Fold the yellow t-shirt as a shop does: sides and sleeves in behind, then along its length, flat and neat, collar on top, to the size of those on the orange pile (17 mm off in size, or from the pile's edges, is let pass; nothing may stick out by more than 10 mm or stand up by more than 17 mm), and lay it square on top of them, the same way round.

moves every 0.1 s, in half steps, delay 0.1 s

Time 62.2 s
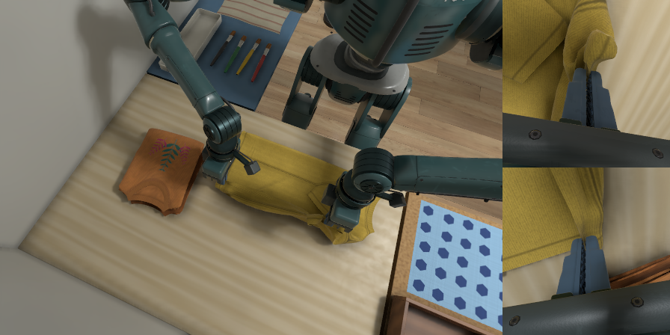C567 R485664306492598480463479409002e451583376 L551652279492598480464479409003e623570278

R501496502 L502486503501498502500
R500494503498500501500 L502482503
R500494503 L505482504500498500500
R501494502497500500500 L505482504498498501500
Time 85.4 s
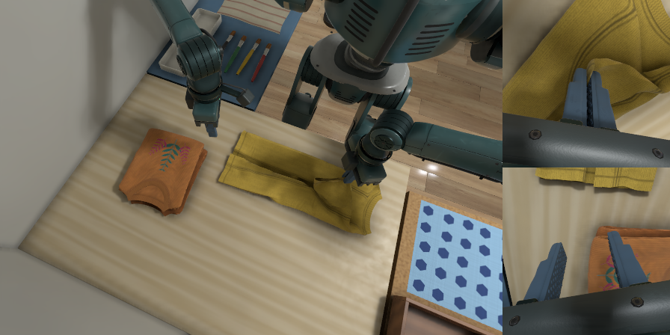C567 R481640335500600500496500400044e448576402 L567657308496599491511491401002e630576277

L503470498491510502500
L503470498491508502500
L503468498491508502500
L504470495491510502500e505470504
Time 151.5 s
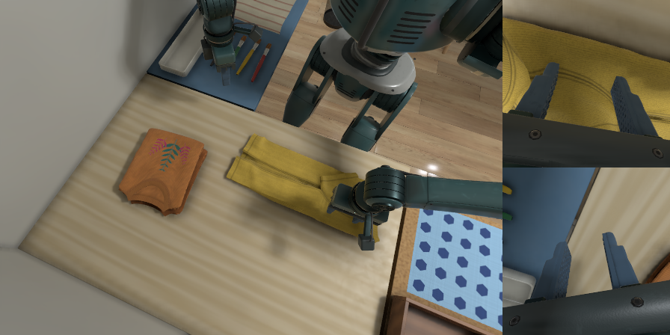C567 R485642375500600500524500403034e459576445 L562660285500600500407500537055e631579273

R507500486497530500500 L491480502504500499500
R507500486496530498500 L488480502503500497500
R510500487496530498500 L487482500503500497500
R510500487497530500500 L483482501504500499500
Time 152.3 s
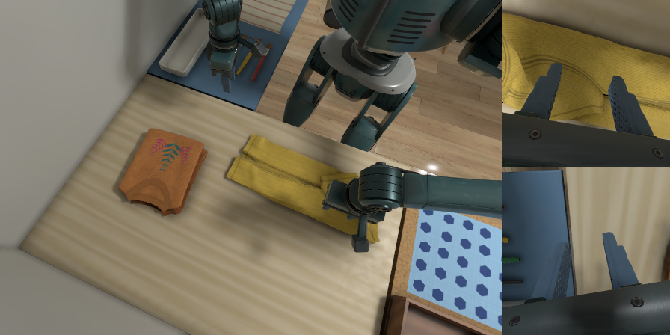C567 R489642369500600495479495402034e458575440 L556652286502600506407499537049e627576273

R508500485497530500500 L473486502503500497497
R508500485497530500500 L471486503503500497500
R508500485497530500500 L471486503504500499500
R510500487496530498500 L470488504504500499500
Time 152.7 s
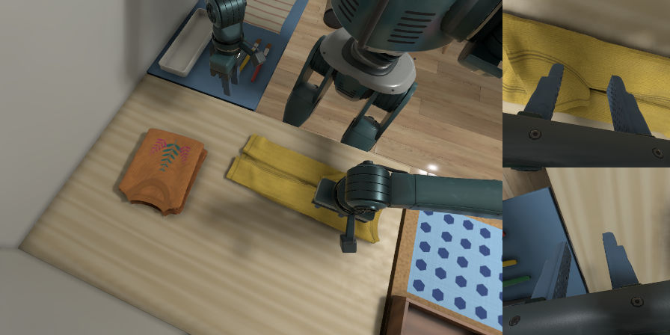C567 R490642366499600493460493408034e457575436 L551649286503600508407500537046e621575273

R511500485496528498500 L470490504504500499497
R510500487494530499500 L468490506504500499500
R510500487496530501500 L468490506504500499500
R511500485497530500500e496492477 L467492507503500497500e465494505
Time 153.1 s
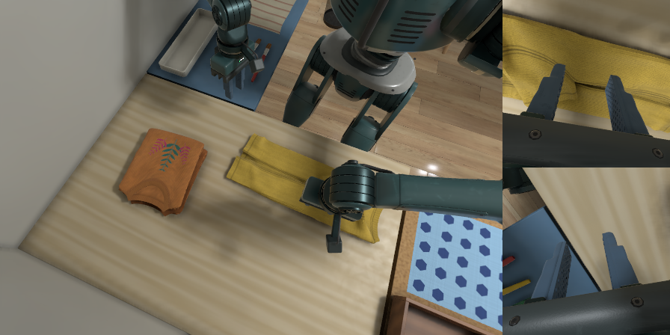C567 R493642363498599489439490421034e456575433 L544647287504599512407499537043e615575273

R510500484497530500500 L467494507503500497497e464496507
R508500485496530498500 L468494506504500499500e467496507
R510500487496530498500 L471496509e471504506
R513500487496530498500 L469498510503500500500e470502507
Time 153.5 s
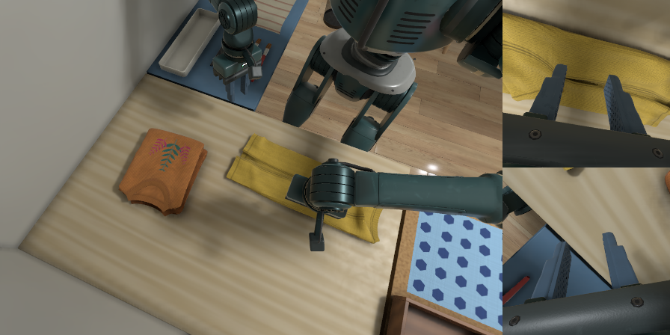C567 R495642360496599488423489437034e456574428 L537645289506599515407500537040e607574275

R514500486496530498500 L469500510504500499500e465506508
R514502486495528497500 L468500511504500499500
R513502487492528496500 L466502513504500499496
R514504486492528496500 L463504515503500497500
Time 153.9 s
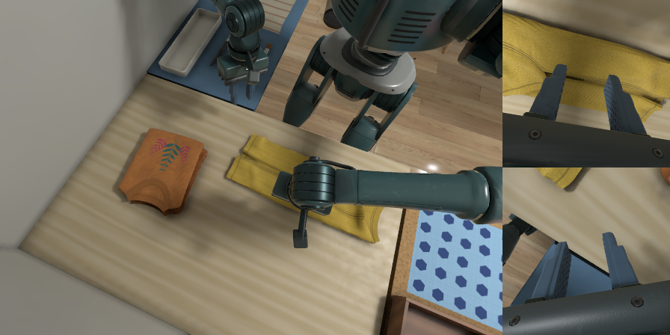C567 R498643357495599485411489456034e455573423 L530645291506598518407499537040e601575276

R514506486493530495500 L462504516503500497500
R514508486493530495500 L462506516504500499500
R514508486492528496500 L460506518
R516510484492528496500 L460508520503500500500
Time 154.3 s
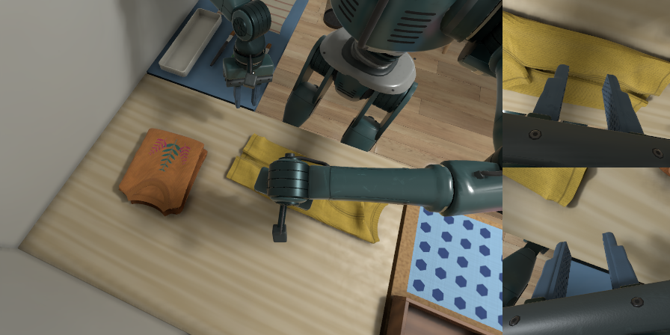C567 R501644354494598481403490477034e455575420 L522646294508597521407500537036e592578280

R516512484493530495500 L458508522504500499497
R516514484493530495500 L457510523
R514514486492528496500e502510475 L457512523503500497500
R514516486492528496500e503508472 L457512523504500499500
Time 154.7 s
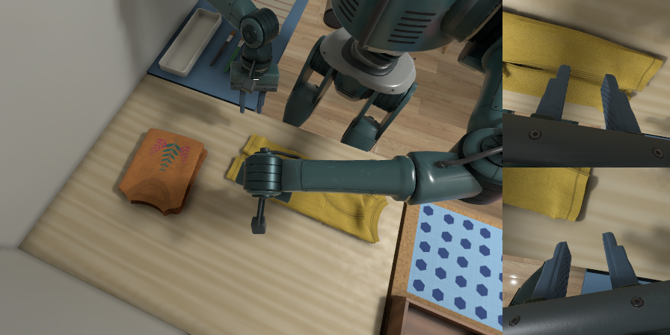C567 R504646351493597478400492496034e455578415 L514648299509597523407499537033e583580284

R516518484493530495500 L455512524503500500497
R514520483493530495500 L456514526503500500500
R516522484493528495500 L458518527504500499500
R514526483495524497500 L459524526
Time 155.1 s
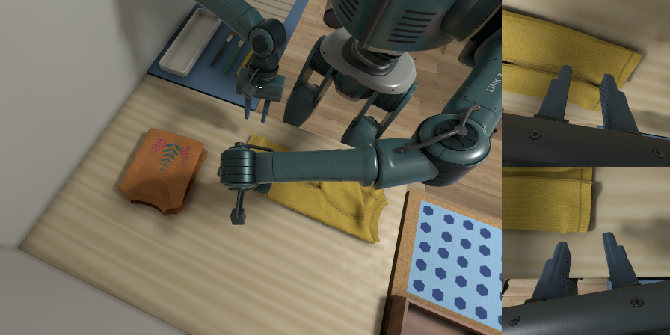C567 R507650347491596474402495518034e456581409 L505651304510596526407499537030e573584292

R514532483495520497500 L461530528
R514540483497516497500 L464538525
R513542487500512497500 L470542523
R508534491499506498500 L477536516
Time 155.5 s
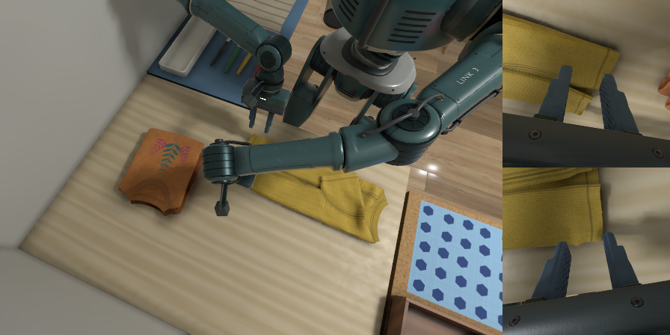C567 R510657344489596473406499533034e457587402 L496657310510596527407499537030e564589302

R505524493499504498500 L485524510
R502512496 L491512505
hold
hold
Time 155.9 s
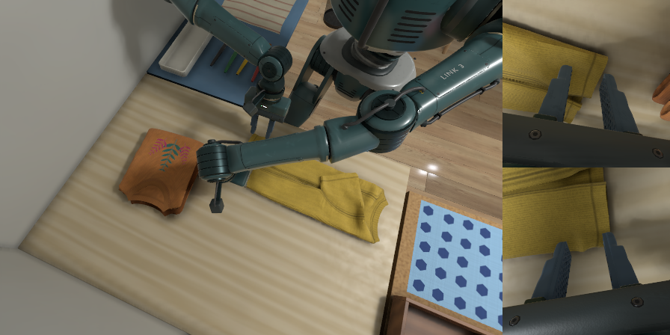C567 R511663342489596473407500537034e458591400 L493663312510596527407499537030e559593310

hold
R502502499e497494497 L502502499
R502506499 L503506500
R502510499 L503510500
R500512500 L502512499
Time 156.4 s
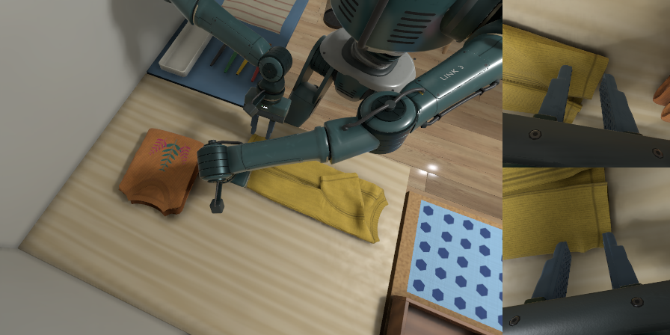C567 R511663342489596473407500537034e458591399 L493663312510596527407499537030e560594309

R500512500 L502512499
R500512500 L502512499
R500512500 L502512499499500498500
R500512500 L500512500
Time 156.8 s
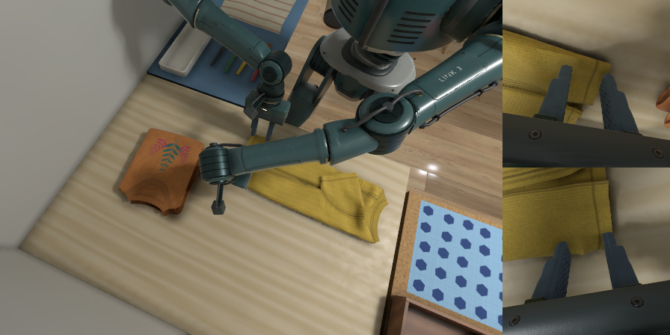C567 R511665342489596473407500537034e459592399 L493665312510596527407499537030e560595310

R500510500 L500510500
R502510499 L500510500
R502512499 L500512500
R500512500 L500512500
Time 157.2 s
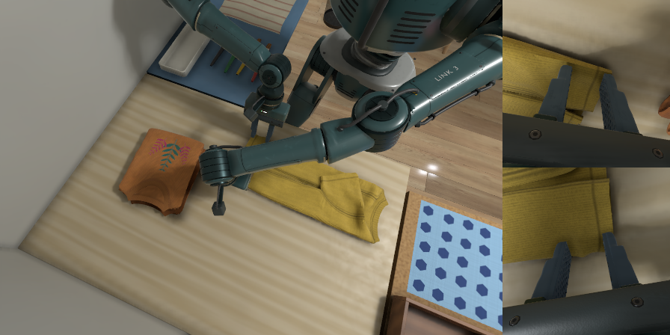C567 R511668342489596473407500537034e459594399 L494668312511596527407500537030e559597312

R500512500 L500512500
R500508500 L500508500
hold
hold
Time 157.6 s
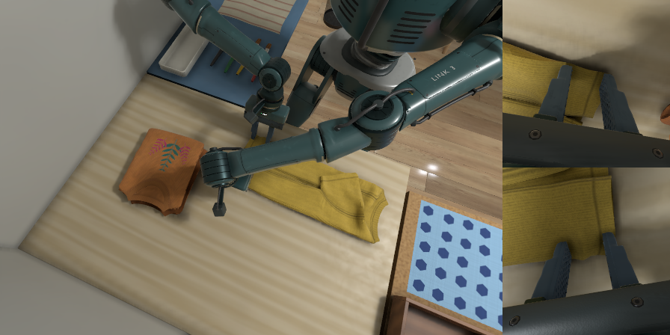C567 R512670341489596473407500537034e459595398 L494670312511596527407500537030e558598313

hold
R500502500 L501504502
R499504498 L501506502
R499504498 L501506502
R500504500 L501506502
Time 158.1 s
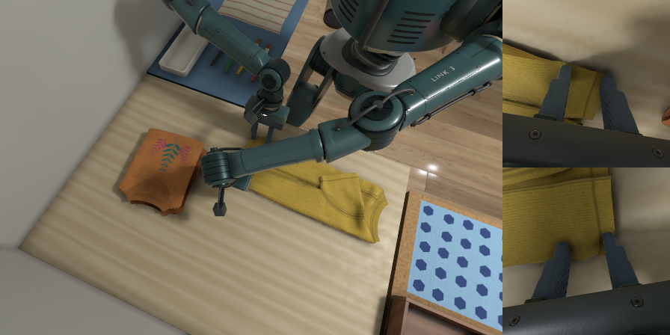C567 R511671341489596473407500537034e459595398 L494671312511596527407500537030e558598313

R500504500 L500506503
R500502500500500500493 L501506502502500499494
R500504500
hold
